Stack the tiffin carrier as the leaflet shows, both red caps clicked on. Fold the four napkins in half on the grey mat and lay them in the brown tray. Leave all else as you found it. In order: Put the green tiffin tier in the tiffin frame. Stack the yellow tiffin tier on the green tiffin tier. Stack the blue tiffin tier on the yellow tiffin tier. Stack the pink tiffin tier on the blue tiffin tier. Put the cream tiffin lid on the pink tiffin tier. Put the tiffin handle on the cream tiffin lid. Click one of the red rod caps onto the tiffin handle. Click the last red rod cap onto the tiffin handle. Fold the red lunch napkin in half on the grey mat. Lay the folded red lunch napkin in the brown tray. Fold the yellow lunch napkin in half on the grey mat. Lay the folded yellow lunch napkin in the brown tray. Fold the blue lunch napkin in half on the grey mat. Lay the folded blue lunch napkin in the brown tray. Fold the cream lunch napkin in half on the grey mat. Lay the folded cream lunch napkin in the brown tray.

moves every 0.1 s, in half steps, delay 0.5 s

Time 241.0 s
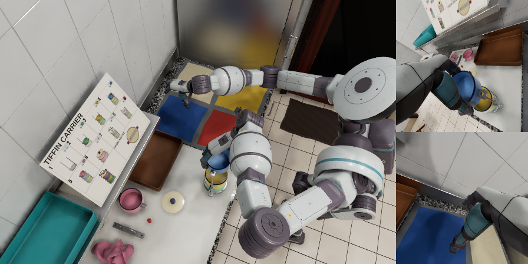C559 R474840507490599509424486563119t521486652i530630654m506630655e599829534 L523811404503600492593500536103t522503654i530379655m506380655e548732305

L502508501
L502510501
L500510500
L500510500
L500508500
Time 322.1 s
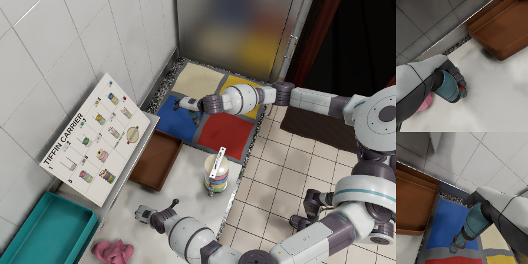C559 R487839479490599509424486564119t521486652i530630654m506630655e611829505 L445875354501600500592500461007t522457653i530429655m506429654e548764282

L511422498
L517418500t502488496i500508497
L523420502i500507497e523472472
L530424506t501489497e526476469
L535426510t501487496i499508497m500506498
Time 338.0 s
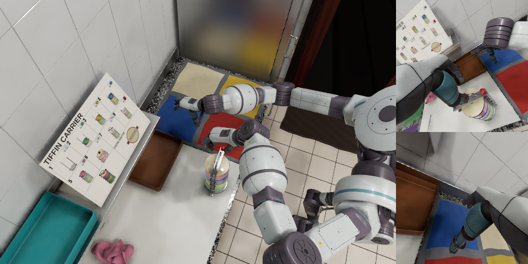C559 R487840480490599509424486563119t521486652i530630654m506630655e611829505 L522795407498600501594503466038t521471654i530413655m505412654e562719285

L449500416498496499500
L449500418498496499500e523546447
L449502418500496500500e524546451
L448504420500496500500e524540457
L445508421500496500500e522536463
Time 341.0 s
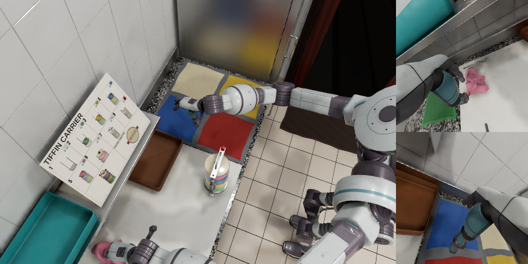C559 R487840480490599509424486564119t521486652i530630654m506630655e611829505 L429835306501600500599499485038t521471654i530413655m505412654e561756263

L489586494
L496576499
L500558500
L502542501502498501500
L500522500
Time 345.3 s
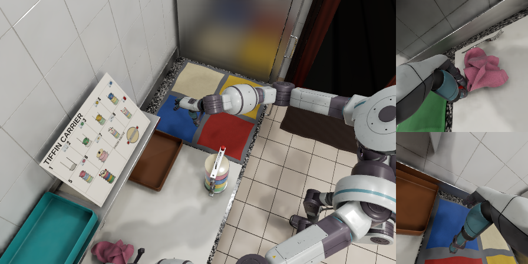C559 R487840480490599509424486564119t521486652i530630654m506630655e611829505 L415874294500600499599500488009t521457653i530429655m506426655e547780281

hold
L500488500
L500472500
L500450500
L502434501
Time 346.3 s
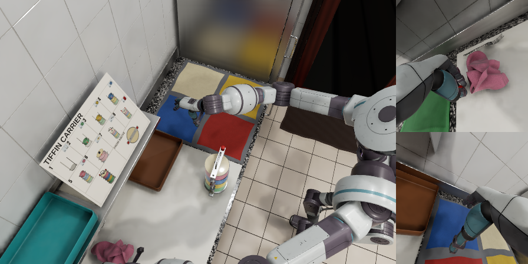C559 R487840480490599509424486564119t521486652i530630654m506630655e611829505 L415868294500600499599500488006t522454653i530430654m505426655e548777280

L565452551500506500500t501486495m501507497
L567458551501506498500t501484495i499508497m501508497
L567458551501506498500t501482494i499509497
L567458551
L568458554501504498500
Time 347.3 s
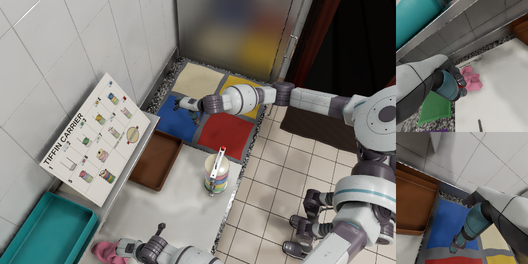C559 R487840480490599509424486564119t521486652i530630654m506630655e611829505 L438837312499600499599501483005t522454653i530430654m506426655e564753261

L567458551501506498500
L567458551501506498500
L567458551
L567458551501504498500
L567458551501506498500
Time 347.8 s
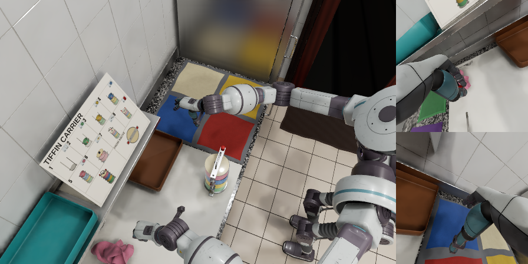C559 R487840480490599509424486564119t521486652i530630654m506630655e611829505 L455826326499600500598501479005t522454653i530430654m505426655e572749254

L566458553501506498500
L566460553501506498500
L567462556501506498500
L566466558501506498500e500486506
L566472560t500486495i499507497
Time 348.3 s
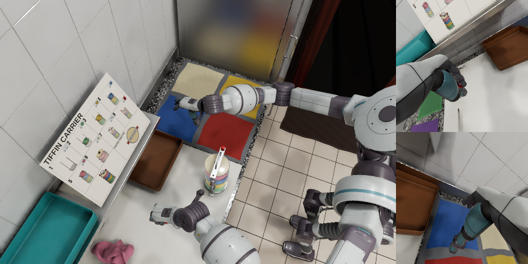C559 R487840480490599509424486564119t521486652i530630654m506630655e611829505 L472815339499600500597501475005t522454653i530430654m505426655e577747250

L565478562t500485495i499509497
L566482566t500484495
L565486568498500499500
L562492569
R500500500 L562498571e480464538
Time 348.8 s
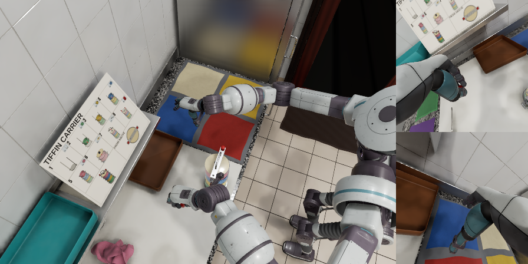C559 R487840480490599509424486564119t521486652i530630654m506630655e611829505 L489806354499600501595501470005t522454653i530430654m505426655e579743249

L562500571
L561502568
L554500564
L546506555
L530516534
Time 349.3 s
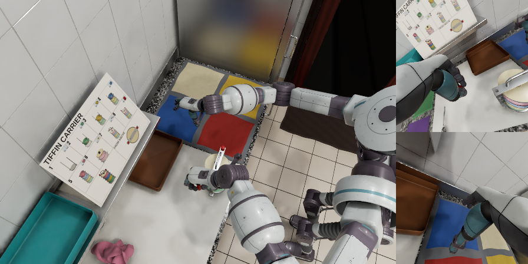C559 R487840480490599509424486564119t521486652i530630654m506630655e611829505 L505802371499600500595501470005t521454653i530430654m505426655e577734255

L512524515t501485495i500508497
L501520503t500489496i500505498m501508496
hold
hold
hold
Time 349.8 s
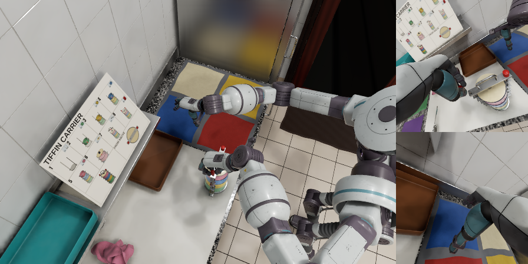C559 R487840480490599509424486564119t521486652i530630654m506630655e611829505 L518803387499600500595501470005t521454653i530430654m505426655e572725267

hold
hold
L500504500502500501500
L500508500504500501500
L501510498504500501500
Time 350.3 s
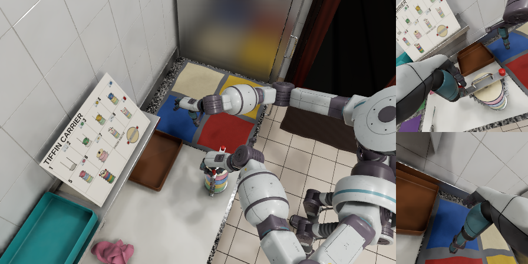C559 R487840479490599509424486563119t521486652i530630654m506630655e611829505 L519806388500600500595500470005t521454653i530430654m505427654e570724269

L498510499506500500500
L500512500506500500500
L500514500
L500510500504500501500
hold
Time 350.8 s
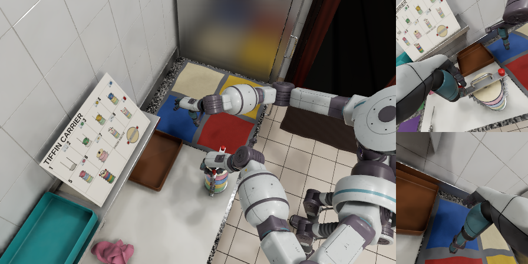C559 R487840479490599509424486564119t521486652i530630654m506630655e611829505 L519807388499600501595501470005t521454653i530430654m505427654e570725268

L500502500
hold
hold
hold
hold
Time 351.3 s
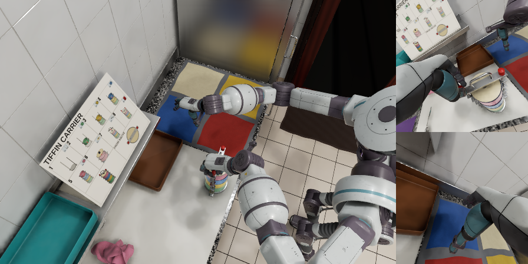C559 R487840479490599509424486564119t521486652i530630654m506630655e611829505 L519810388498600506595503470005t521454653i530430654m505427654e570728266

L500504500
L499506502
L499508502
L499506502
L500506500
L500508500t500486496i500506498
L500500500t500484494i499508497m502509496
Lt501483494
hold
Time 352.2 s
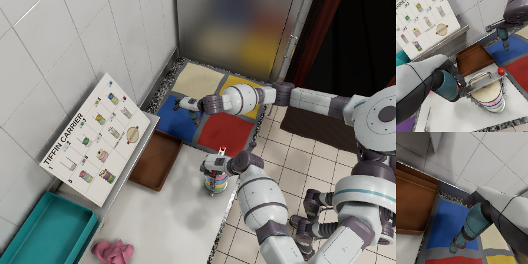C559 R487840479490599509424486564119t521486652i530630654m506630655e611829505 L519811388498600506595503470005t521454653i530430654m505427654e570729266

hold
hold
hold
Lt500485495i500507497
L501504498t501482494i500509497
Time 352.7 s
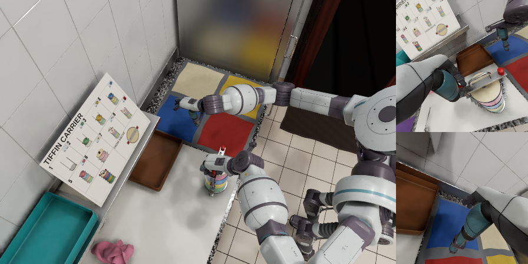C559 R487840479490599509424486564119t521486652i530630654m506630655e611829505 L519811388498600506595503470005t521454653i530431654m506426654e570728267

L501506498m500510496
Lt501480493i499510496m500511495
L500506500t501478492i499512496m501512495
Lt502475490i499513494m501513494
Lt502474489i499514494
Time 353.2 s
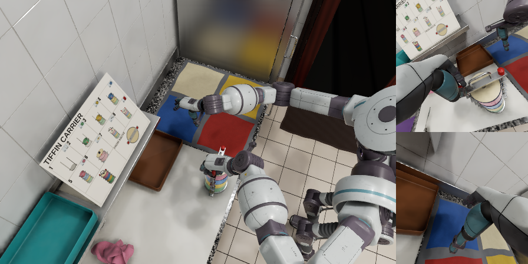C559 R487840479490599509424486564119t521486652i530630654m506630655e611829505 L519811388498600506595503470005t521454653i530431654m506426654e570728267

L498504499
Lt502474490
L503502499
L504500499
L503502499t501476490i499510496m502515493
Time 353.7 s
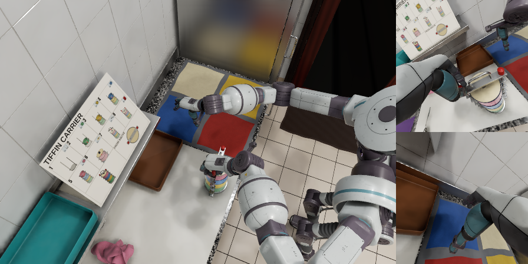C559 R487840479490599509424486564119t521486652i530630654m506630655e611829505 L519811388498600506595504470004t522453653i530432653m505427654e570729267

L500506500t501478491i499509496
Lt501483494i499506498m502513494
L500506500t501481492i499508497m502514493
Lt501478491i499509496m502515493
L499504497t502476491i499511496m502516493
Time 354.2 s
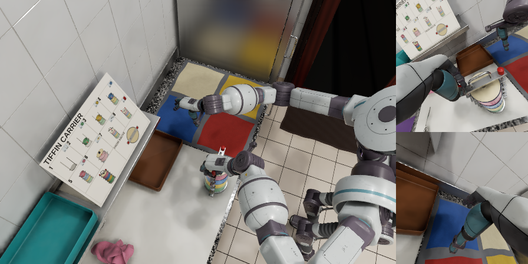C559 R487840479490599509424486564119t521486652i530630654m506630655e611829505 L519811388498600506595503470001t522451652i530434653m504425654e570728266

L497504497
Lt501476490i499510496
L496502499
hold
L496502499
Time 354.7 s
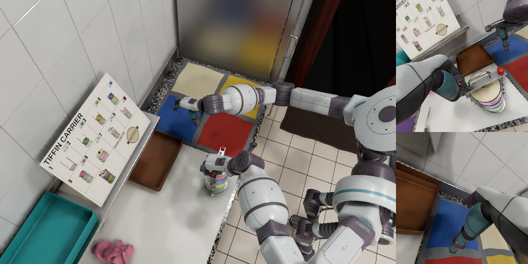C559 R487840479490599509424486564119t521486652i530630654m506630655e611829505 L519811388498600506595504470002t522452652i530434653m504425654e570729266

L497500501t501480492i499508497
L497500503t501477490i499510495
L499502504t501479491i499509496
L501506503t500485494i500505498m502514493
Lt501483494
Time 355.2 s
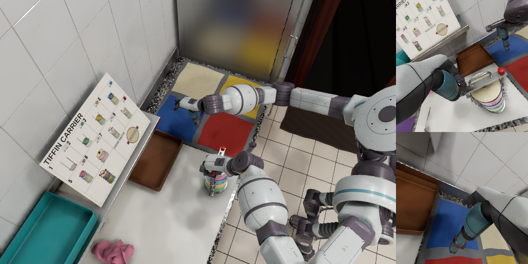C559 R487840479490599509424486564119t521486652i530630654m506630655e611829505 L519811388498600506595503470001t521451652i530434653m504425655e570729266

L500508500t501480493i499507498m502515493
L502508501t501477491i499509496m502516493
L502508501t501476490i499510495
Lm503516492
L500508500i499509496
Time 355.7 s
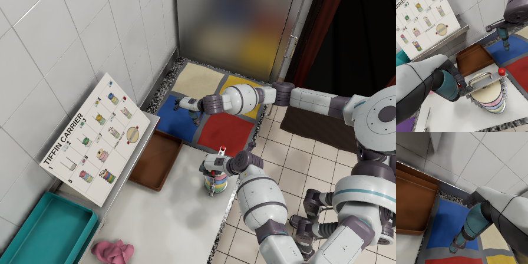C559 R487840479490599509424486564119t521486652i530630654m506630655e611829505 L519811388498600506595504470002t521452652i530434653m504426654e570728267

hold
L500508500498500499500m501515494
hold
L500510500497500501500t501477491m501516493
L500512500m502518492
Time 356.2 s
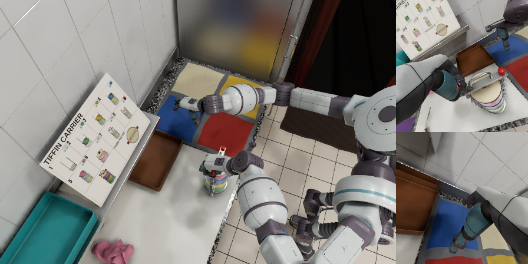C559 R487840479490599509424486563119t521486652i530630654m506630655e611829505 L519811388498600506595504470001t521451652i530434652m505425654e570728267

L500514500
L500516500498500499500
L500518500
L500520500496498501500
L499520497
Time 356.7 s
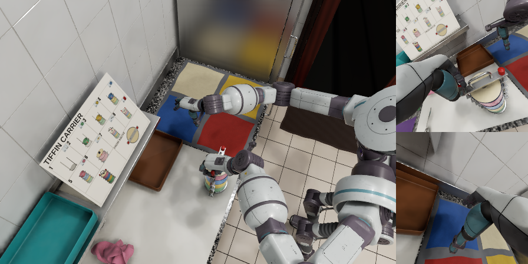C559 R487840480490599509424486564119t521486652i530630654m506630655e611829505 L519811388497600504595504470001t521451652i530434653m504425654e569728268

L499522497496500501500t504475489i499513494m502512496
L499522497
L499524497496500501500
L498518499496500501500t502480491i500507497m502516493
L500516500496500501500
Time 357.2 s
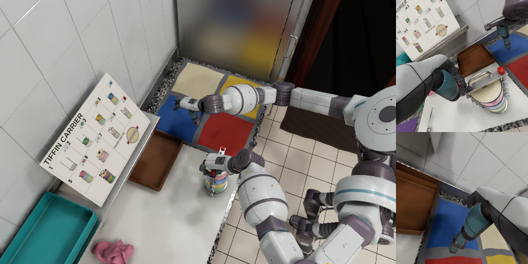C559 R488839479489599509424486564119t521486652i530630654m506630655e611829505 L519811389495600502595505470001t521451652i530434653m504425654e569727269

L500518500
L499518497498500499500
L499520497498500499500
L499522497497500501500
L499522497
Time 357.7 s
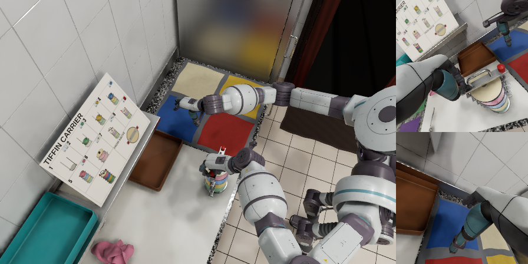C559 R487839479490599509424486564119t521486652i530630654m506630655e611829505 L519813388494600499595505470000t524446650i530438651m504422656e568725271

L499516497498500499500t501483493m503515494
L497518497
L497520497
L498522495501500498500
L498524495503500497500
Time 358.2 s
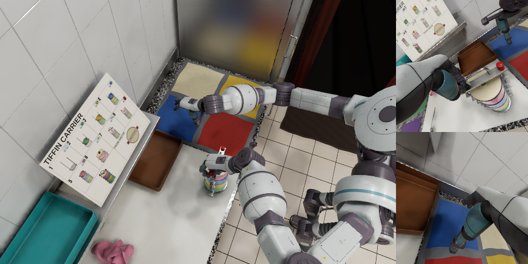C559 R488840479490599509424486564119t521486652i530630654m506630655e611829505 L519815389493600497595506469000t523445649i531436652m503422656e567725273

L498524495503500497500
L498524495503500497500
L498524495504500495500
L498520495
L498514495
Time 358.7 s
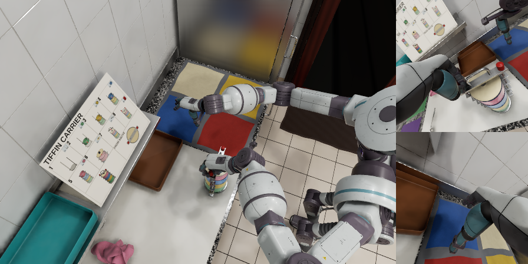C559 R488839480489599509424486564119t521486652i530630654m506630655e611829505 L519815389493600498595506469000t524444649i531436651m505421657e567725273

L499512497
L499510497
hold
L499508497
hold
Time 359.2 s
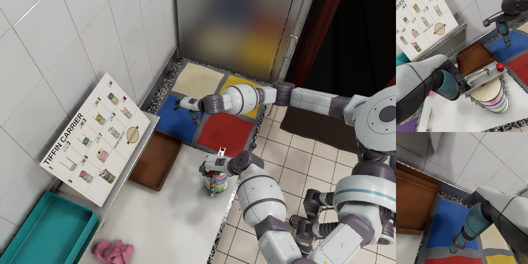C559 R488839479489599509424486564119t521486652i530630654m506630655e611829505 L518815388495600502595505469000t523444649i531435652m505420657e568727270

hold
hold
hold
L499510497
L499512497
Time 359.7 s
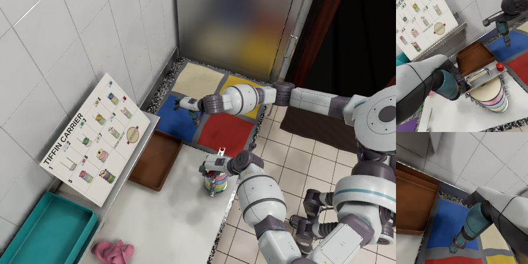C559 R487839479490599509424486564119t521486652i530630654m506630655e611829505 L518815388495600501595505469000t523444650i531436652m505420657e568727270

L501514498501502498500
L499516497
L499518497501500498500
hold
L499520497501500498500
L499522497501500496500
L499524497501500496500
L496502501499500502500
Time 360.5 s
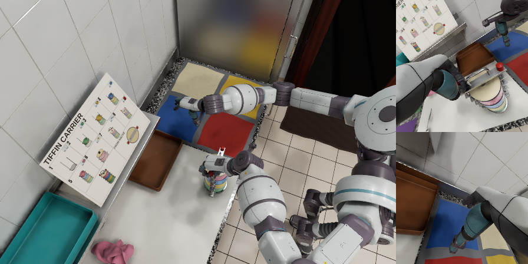C559 R488839479489599509424486563119t521486652i530630654m506630655e611829505 L518815388496600502595505468000t523444650i531435652m505420657e568728269

L497502501497500501500
hold
hold
hold
hold
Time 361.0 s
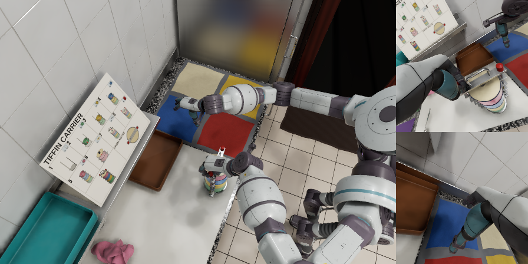C559 R488839479489599509424486564119t521486652i530630654m506630655e611829505 L518815388497600504595504468000t523444649i531435652m505420657e568728268

L499500497
L498498499
L500494500
L500490500
L500486500
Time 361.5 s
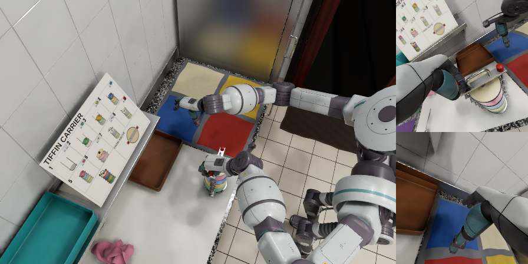C559 R487839480490599509424486564119t521486652i530630654m506630655e611829505 L518815389496600503595505468000t524444650i531436652m505420657e568728269

L500484500
L500484500
L500484500t501482492
L500486500
L500488500
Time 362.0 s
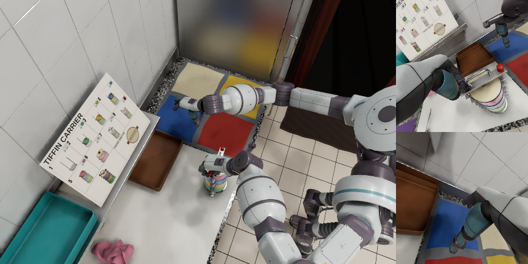C559 R487840479490599509424486564119t521486652i530630654m506630655e611829505 L518814388496600503595505468000t524444650i531437651m505421657e569727269

L500492500
L500494500
hold
hold
hold
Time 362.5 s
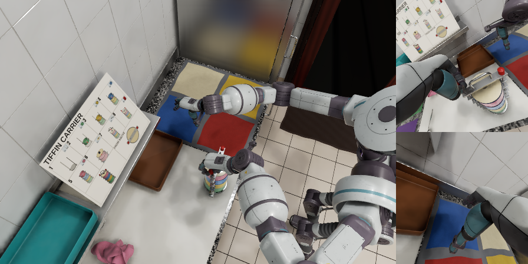C559 R487840479490599509424486564119t521486652i530630654m506630655e611829505 L518810388496600503595505468000t524444650i531437651m505421657e570726268

L502500501499500502500
L503502499
L505502498501500504500
L508504496500500506500
L512504496499500508500
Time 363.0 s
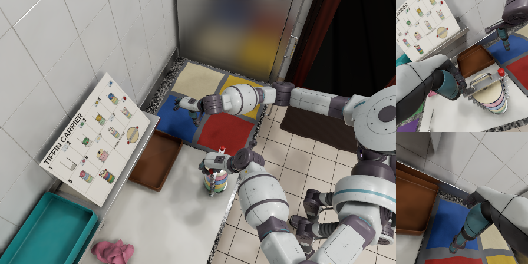C559 R487840479490599509424486564119t521486652i530630654m506630655e611829505 L518808388496600503595505468000t524444650i531437651m505421657e570725268

L512504496499500510500
L512504496499500510500
L510506497499500508500
L505510498
L503512499
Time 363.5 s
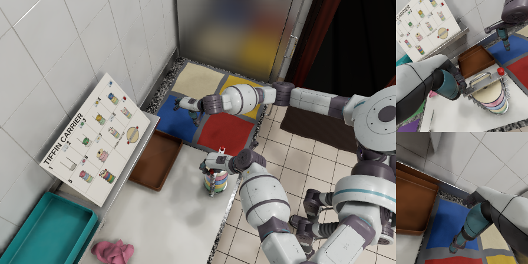C559 R487840479490599509424486564119t521486652i530630654m506630655e611829505 L519809388493600503594507468000t524445650i531437651m505421657e571726268

L500512500
L500510500
L500508500
hold
L500502500
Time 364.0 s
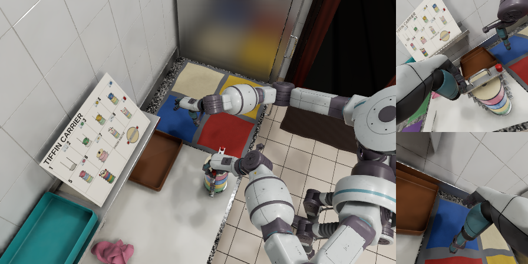C559 R487840479490599509424486564119t521486652i530630654m506630655e611829505 L521810387486599502594514468000t524445650i531437651m505421657e571726267

hold
hold
L500502500501500503500
L500502500501500504500
L501502498501500504500
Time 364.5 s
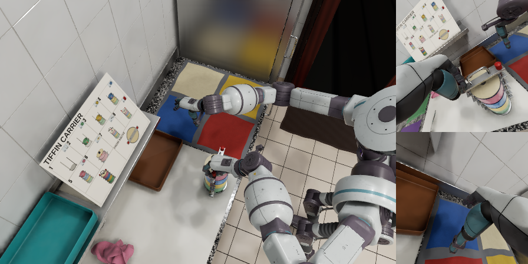C559 R487840479490599509424486564119t521486652i530630654m506630655e611829505 L521812387486599502594514468000t524445650i531437651m505421657e570727267

L501502498501500504500
L502502501502500507500
L502502501501500509500
L500502500501500509500
L500502500502500507500
L500502500501500504500
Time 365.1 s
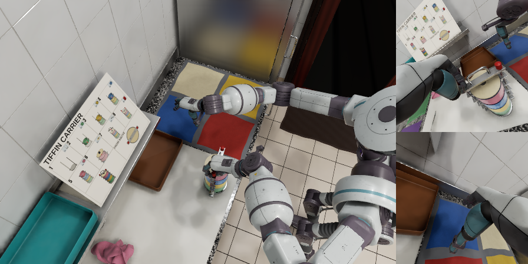C559 R487840479490599509424486564119t521486652i530630654m506630655e611829505 L521813387484599502593516468000t524445650i531437651m505421657e570727267

L500502500501500504500
hold
hold
hold
hold
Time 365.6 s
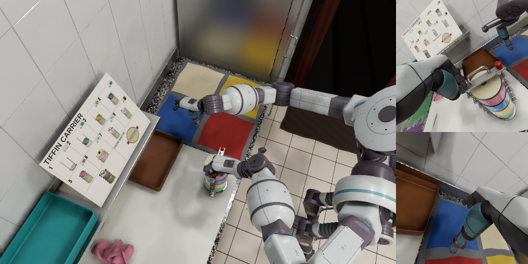C559 R487840479490599509424486564119t521486652i530630654m506630655e611829505 L521813387478597503592522468000t524445650i531437651m505421657e570729267

L503502499
hold
L502504501
L500504500
L500506500
L500506500
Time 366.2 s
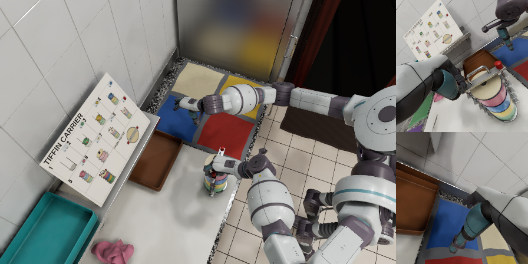C559 R487840479490599509424486564119t521486652i530630654m506630655e611829505 L521813387476597503592524468000t524445650i531437651m505421657e569729267

L500506500
L500506500
L500506500
L500506500
L500500500
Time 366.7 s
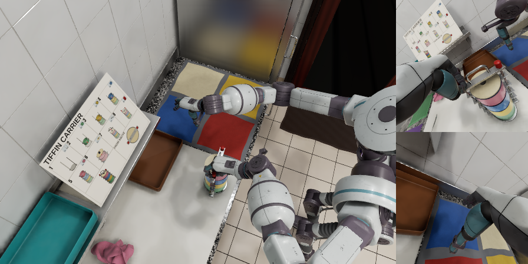C559 R487840479490599509424486564119t521486652i530630654m506630655e611829505 L521814387476597503592524469000t524444650i531437651m505421657e569729267

hold
hold
hold
hold
hold
